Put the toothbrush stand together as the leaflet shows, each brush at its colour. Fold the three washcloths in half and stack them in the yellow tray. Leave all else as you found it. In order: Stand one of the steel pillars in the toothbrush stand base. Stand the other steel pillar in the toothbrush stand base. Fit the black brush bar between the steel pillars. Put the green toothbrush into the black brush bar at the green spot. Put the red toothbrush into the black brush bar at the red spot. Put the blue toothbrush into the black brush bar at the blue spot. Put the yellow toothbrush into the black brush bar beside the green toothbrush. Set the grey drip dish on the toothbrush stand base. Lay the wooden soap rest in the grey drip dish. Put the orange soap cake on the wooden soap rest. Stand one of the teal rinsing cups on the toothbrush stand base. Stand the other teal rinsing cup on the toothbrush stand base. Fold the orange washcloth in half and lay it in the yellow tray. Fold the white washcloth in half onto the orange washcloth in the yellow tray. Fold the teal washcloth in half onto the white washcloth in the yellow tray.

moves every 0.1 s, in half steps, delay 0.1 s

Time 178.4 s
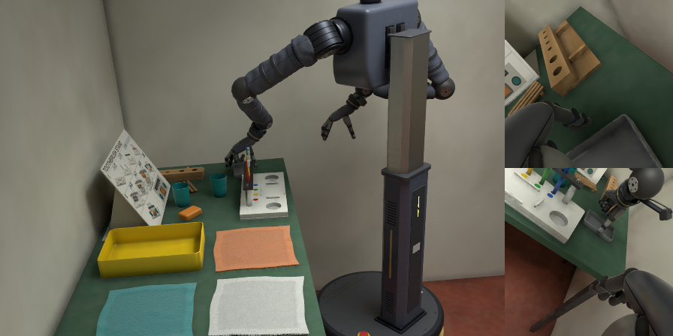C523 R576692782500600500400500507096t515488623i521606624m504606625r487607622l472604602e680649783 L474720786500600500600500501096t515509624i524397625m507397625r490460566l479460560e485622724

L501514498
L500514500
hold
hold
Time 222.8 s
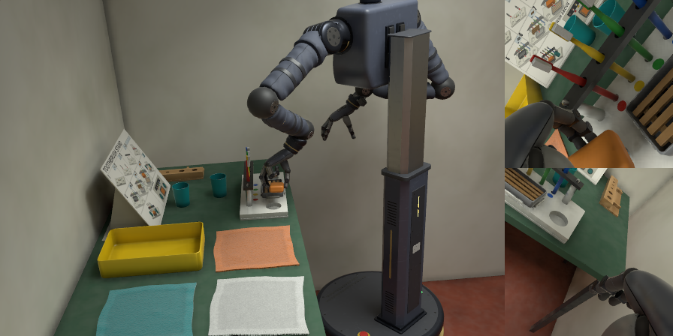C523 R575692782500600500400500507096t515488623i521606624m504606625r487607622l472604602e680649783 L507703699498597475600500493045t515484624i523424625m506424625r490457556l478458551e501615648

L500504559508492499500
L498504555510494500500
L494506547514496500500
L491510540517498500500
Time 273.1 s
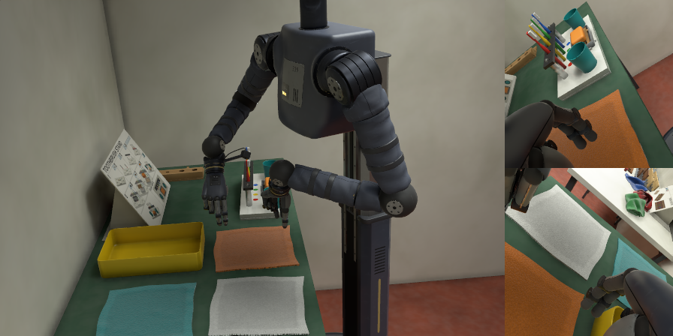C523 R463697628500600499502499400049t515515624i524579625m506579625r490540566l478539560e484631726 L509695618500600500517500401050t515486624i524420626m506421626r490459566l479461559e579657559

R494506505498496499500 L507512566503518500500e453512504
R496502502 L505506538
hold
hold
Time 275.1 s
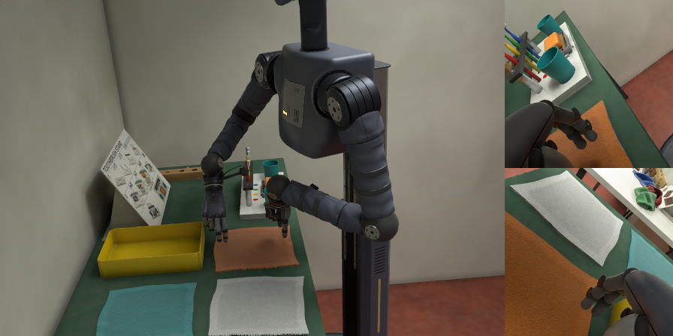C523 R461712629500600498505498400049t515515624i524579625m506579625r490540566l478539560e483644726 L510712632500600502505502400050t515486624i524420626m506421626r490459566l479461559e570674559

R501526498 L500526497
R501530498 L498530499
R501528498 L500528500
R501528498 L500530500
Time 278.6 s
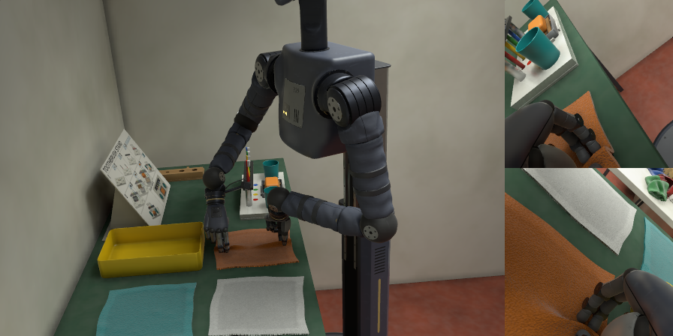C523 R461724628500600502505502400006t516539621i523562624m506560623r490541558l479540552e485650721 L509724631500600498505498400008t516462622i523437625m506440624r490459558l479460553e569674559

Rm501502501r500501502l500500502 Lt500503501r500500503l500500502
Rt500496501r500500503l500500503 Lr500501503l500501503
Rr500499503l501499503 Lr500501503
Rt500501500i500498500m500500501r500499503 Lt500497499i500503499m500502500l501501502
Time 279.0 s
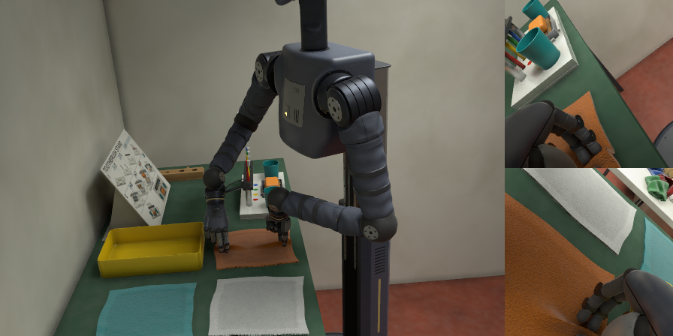C523 R461724628500600502505502400010t515536623i523562625m506560624r490542559l478540554e485650721 L509723632500600498505498400012t515465624i523438625m506439624r490459561l478460555e569674559

Rt501509498i500494499m499496499r500500501 Lt501490497i500506498m500505499l501500500
Rt502516494i499490497m499493497r499501498l500501498 Lt502483494i499510497m500508497r500499498l501499498
Rt502516494i499490497m500492497l500500498 Lt502484494r500500497
Ri498491497m500494498r500500497l500500498 Li498510497m499507497r500500497l500499498
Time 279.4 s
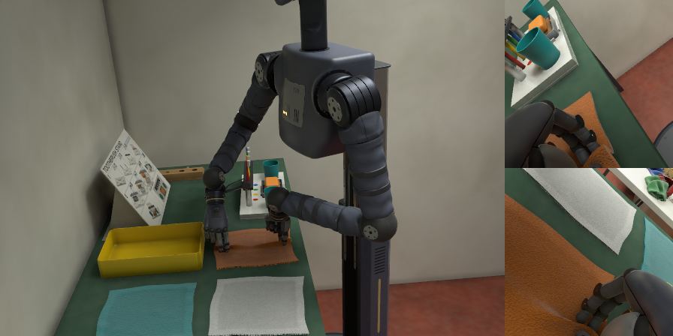C523 R461724628500600502505502400003t516541622i524560625m506557623r490541561l479540555e485650721 L509724632500600498505498400004t516460622i524439625m506442624r490459562l479460555e569674559

Rt501511496r500501497l500501498 Lr500499497l500500498
Rt501512496i499492498l500501498 Lr500499497l500500498
Rm500494498r500501498l500501498 Lt502487495l500499498
Rt501512495i499491497r500501498 Li499510497m500508497r499499498
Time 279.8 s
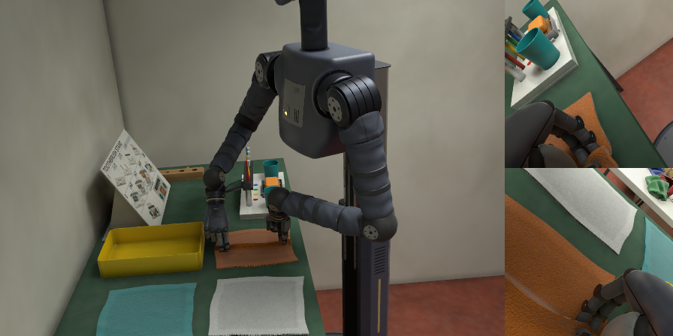C523 R461724629500600502505502400000t516542622i523558624m506556623r490542558l478541552e485649721 L509723632500600498505498400003t515459622i523440625m506442624r490458558l479460553e569674559

Rt501513495i499491497m500493497 Ll500499499
Ri498490497m499493497
R502500501 L501502496t502486495
R502496501t501514495 L502498497i499510497
R499490502m500493497 L502492497m499508496
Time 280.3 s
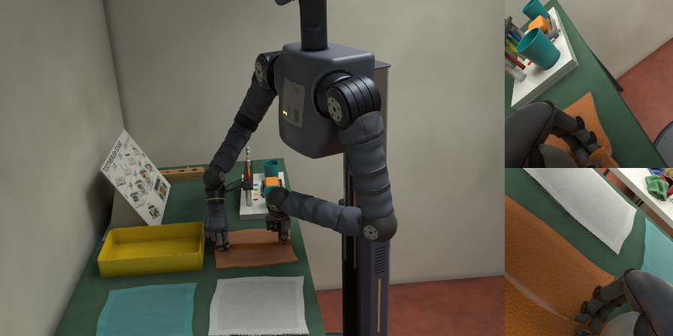C523 R461723629500600502505502400000t516542622i523557625m506556624r490543556l478541551e485649722 L509723631500600498505498400002t515459622i523440625m506442624r490457556l478458551e569674559

R499486502t501515494m500492497 L501488498t502485494i498511496m499509496
R500486500i499490497 L500486500
R501486498i499489496 L500486500
R500484500 L500484500
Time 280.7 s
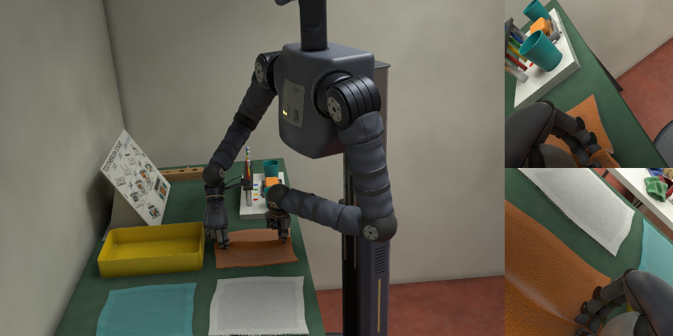C523 R461721629500600502505502400000t517542623i523557625m506555624r490543556l478541551e484648722 L509721631500600497505497400002t515459622i523442625m506442625r490457556l478458551e569674559

R498480499t501516493m499491496 L500482500
R498478499 L500478500e503500507
R498478499 L498476499e503500507
R500476500 L498476499
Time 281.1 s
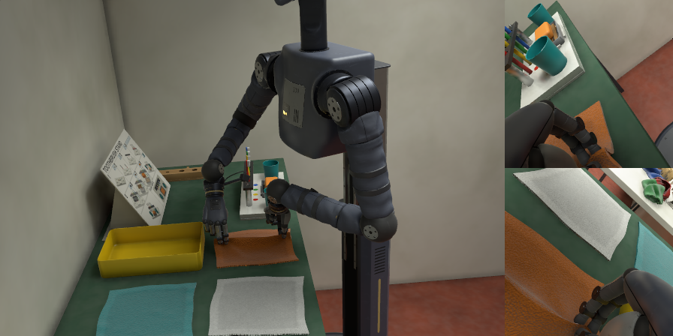C523 R461716629500600502505502400000t517542623i524557625m506555624r490543556l478541551e483647724 L509716631500600497505497400002t515459622i523442625m506442625r490457556l478458551e569674560

R499476502 L497478500503500500500
R497478500 L499478502
R498478499 L500476500
R500482500 L500482500
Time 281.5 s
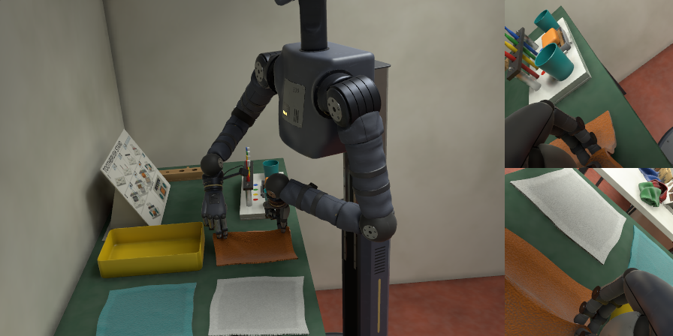C523 R461711629500600502505502400000t517542623i524557625m506555624r490543556l478541551e482645725 L509711631500600498505498400002t515459622i523442625m506442625r490457556l478458551e569674560

R500492500
hold
hold
hold
R498488499 L498488499
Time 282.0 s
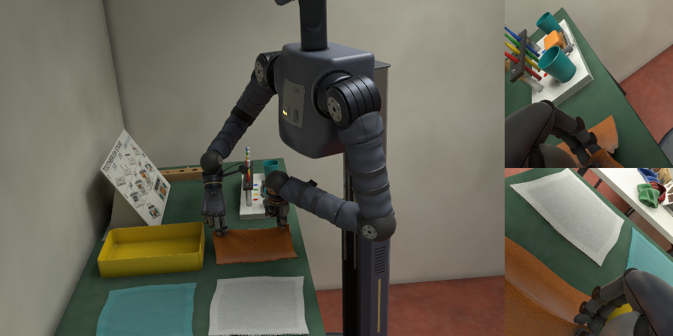C523 R461710629500600502505502400000t517542623i524557625m506555624r490543556l478541551e482644725 L509710631500600498505498400002t515459622i523442625m506442625r490457556l478458551e568674560

R498476499 L498476499
R497472500 L497472500
R497472500497500500500 L497472500
R497472500 L497472500
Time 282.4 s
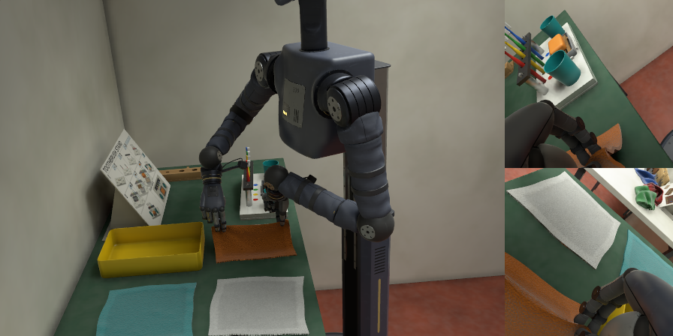C523 R460704629499600501505501400000t517542623i524557625m506555624r490543556l478541551e481642726 L509704631500600498505498400002t515459622i523442625m506442625r490457556l478458551e567674561

R499474502 L498472499502500501500
R498472499 L498474499
R498472499 L497474498501500498500
R497472500 L497472500
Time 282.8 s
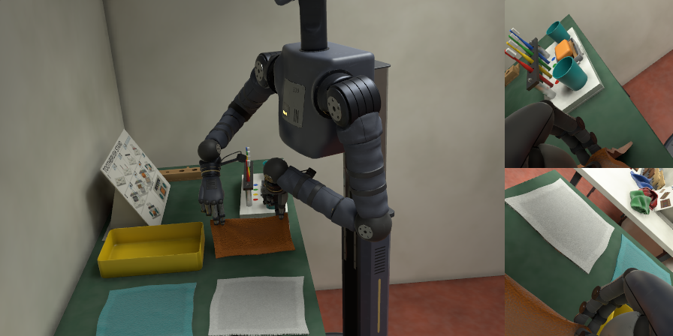C523 R460699629499600501505501400000t517542623i524557625m506555624r490543556l478541551e480640727 L508699631500600499505499400002t515459622i523442625m506442625r490457556l478458551e566674562

R497474500498500499500 L497472500
R496476499 L494474501
R494476498499500502500 L493476500e481502499
R491476499499500504500 L493478500502500501500e476502493
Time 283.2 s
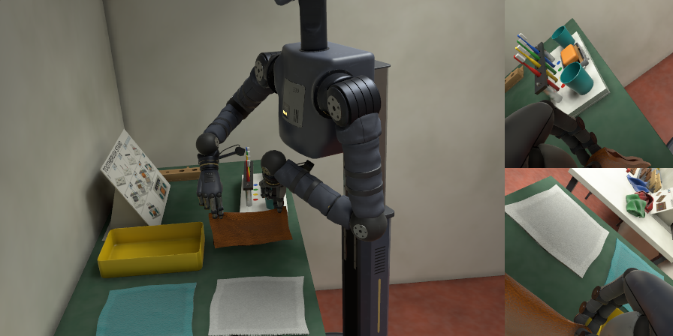C523 R459693629499600500505500400000t517542623i524557625m506555624r490543556l478541551e478638728 L507693631500600499505499400002t515459622i523442625m506442625r490457556l478458551e562675563

R491478499 L493478500e473502490
R493478500500500503500 L491478499e471502492
R493478500500500503500 L493478500e472500495
R497486500 L496486499e482500497
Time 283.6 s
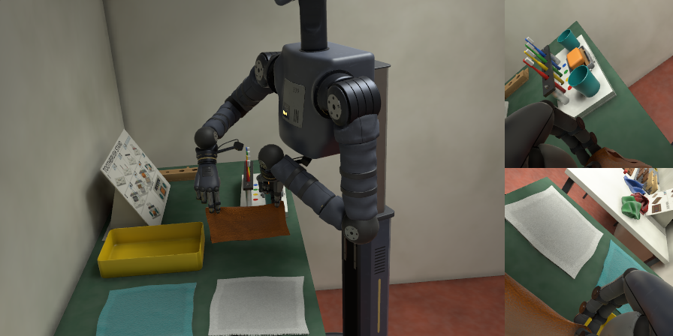C523 R457688629497600500505500400000t517542623i524557625m506555624r490543556l478541551e476636729 L505688631500600500505500400002t515459622i523442625m506442625r490457556l478458551e556675561

hold
R500500500
hold
hold
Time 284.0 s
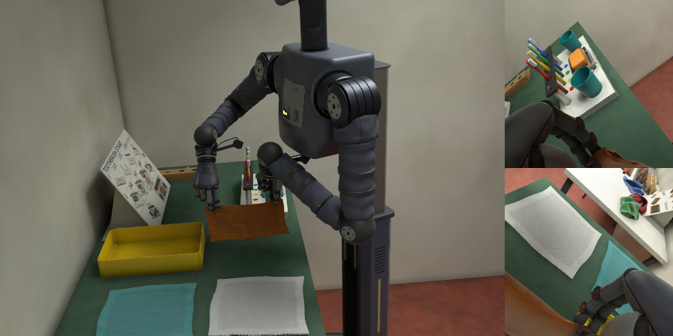C523 R457687629497600500505500400000t517542623i524557625m506555624r490543556l478541551e476636729 L505687631500600500505500400002t515459622i523442625m506442625r490457556l478458551e556675561

hold
hold
hold
hold
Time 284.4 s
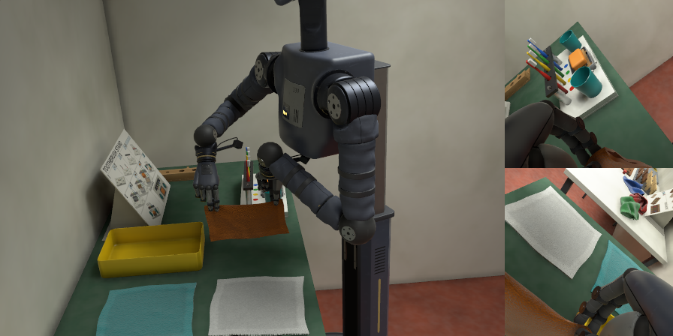C523 R457687629497600500505500400000t517542623i524557625m506555624r490543556l478541551e476636729 L505687631500600500505500400002t515459622i523442625m506442625r490457556l478458551e556675561

hold
hold
hold
hold
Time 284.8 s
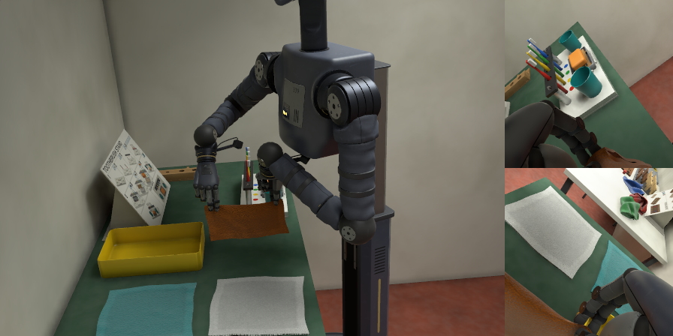C523 R457687629497600500505500400000t517542623i524557625m506555624r490543556l478541551e476636729 L505687631500600500505500400002t515459622i523442625m506442625r490457556l478458551e556675561

hold
hold
hold
hold
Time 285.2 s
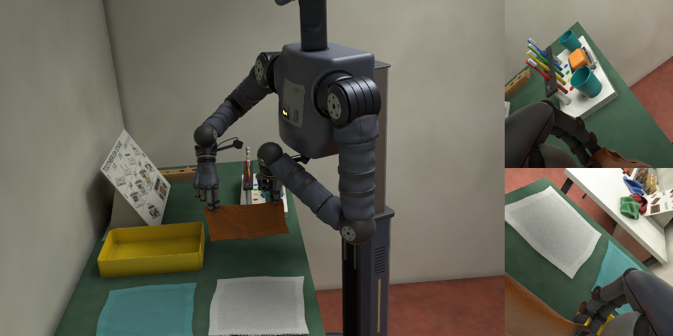C523 R457687629497600500505500400000t517542623i524557625m506555624r490543556l478541551e476636729 L505687631500600500505500400002t515459622i523442625m506442625r490457556l478458551e556675561

hold
hold
hold
R500498500 L500498500
R497488500 L497488500e477500491
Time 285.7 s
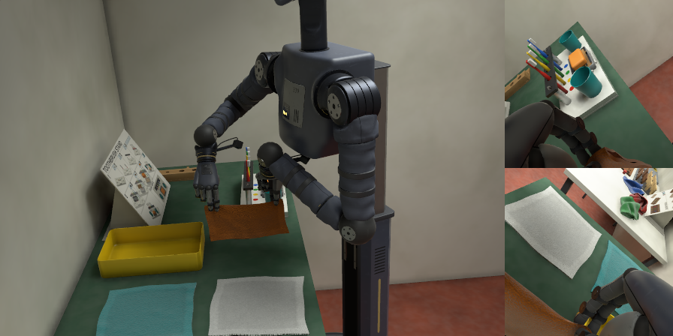C523 R457687629497600500505500400000t517542623i524557625m506555624r490543556l478541551e476636729 L505687631500600500505500400002t515459622i523442625m506442625r490457556l478458551e556675561

R493476500500500503500 L493476500e457498481
R490470497 L488470499e451496480
R490470497 L490470500e450494481
R492472501 L491470499e450492481
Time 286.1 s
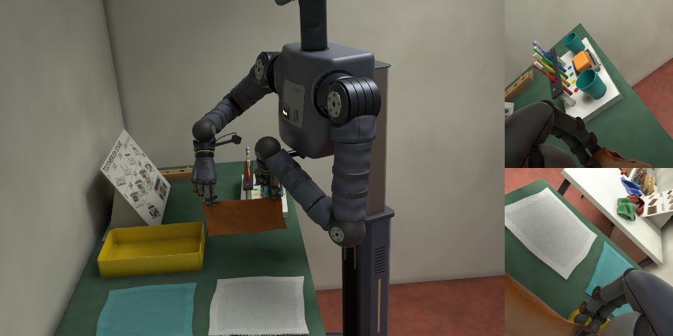C523 R455682628495600500505500400000t517542623i524557625m506555624r490543556l478541551e475635729 L503682631500600500505500400002t515459622i523442625m506442625r490457556l478458551e548675558

R487472501500500503500 L488472499e445490481
R468482504502500504500 L468482504502502501500e434484475
R445492508504500505500 L444492509504502501500e434484482
R433498511504502505500 L431498510506500502500
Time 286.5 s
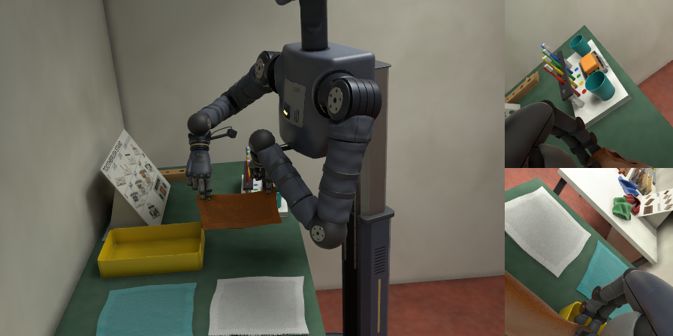C523 R450677629493600501505502400000t517542623i524557625m506555624r490543556l478541551e472633729 L498677632499600501504501400002t515459622i523442625m506442625r490457556l478458551e536673553

R430498512503502507500 L430498509505500503500
R433496511504502508500 L434496510505502503500
R436496511504500508500 L436496511505502503500
R435498512505500506500 L433498511505500503500
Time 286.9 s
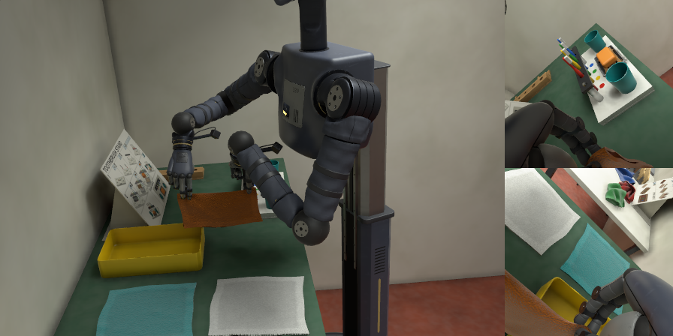C523 R435677632488599504503504400000t517542623i524556625m506555624r490543556l478541551e468632727 L483677634497600504503504400002t515459622i523442625m506442625r490457556l478458551e525670554

R432500516 L430500512505500503500e456480503
R431500515505502503500 L431500515505500503500e442470488
R431500515505502506500 L432500516505500503500e435462478
R434500514 L434500514506500502500e435456478
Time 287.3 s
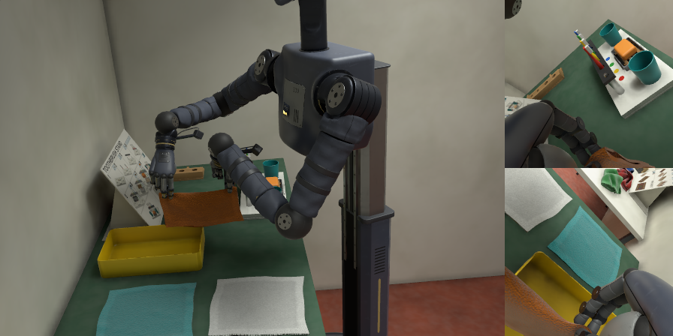C523 R420677635485599508503508400000t517542623i524556625m506555624r490543556l478541551e464632723 L468677637495600507503508400002t515458622i523441625m506442625r490457556l478458551e515665554

R432498516504500505500 L432500513506500502500e438452483
R432500516507500505500 L431500515505500503500e440450487
R432500516505502503500 L432500516505500503500e443450491
R431500515504502505500 L431500515506500502500e446448496
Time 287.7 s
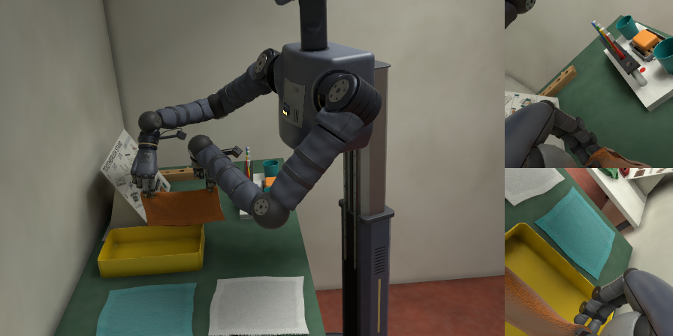C523 R403677639482598511502512401000t517542623i524556625m506555624r490543556l478541551e458633717 L451677641494599511503511401002t515458622i523441625m506442625r490457556l478458551e497652550

R434500514504500505500 L434498514506500502500e452448502
R447502509505500503500 L446500511e462456502
R458504507 L459504505504500501500e472466502
R465502504503500502500 L465504504504500501500e478470504
